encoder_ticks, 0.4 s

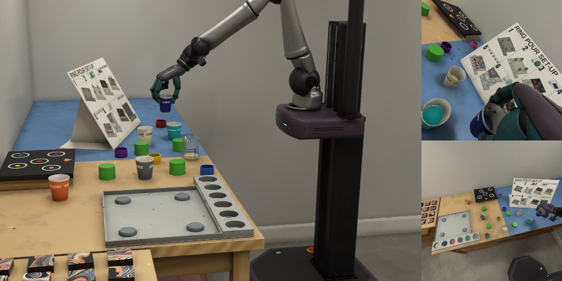R joints -9 20 -24 108 68 23 -83, 580 -53 976, 15 -6 -99, 97 22 13, 41, tips 16 17 124, 24 73 125, 6 73 125, -10 41 59, -21 40 53. Torso joints 629. Base. Camera 816 2135 1399, -18 -95 -25, -98 18 1
1951,2272,1771,3282,2817,2305,1107,41,16,17,124,24,73,125,6,73,125,-10,41,59,-21,40,53,629,0,0,2048

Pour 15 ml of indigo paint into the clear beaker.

1542,2234,1534,3313,2353,2197,1695,26,15,23,123,23,70,124,6,69,124,-10,42,58,-21,41,52,629,0,0,2048
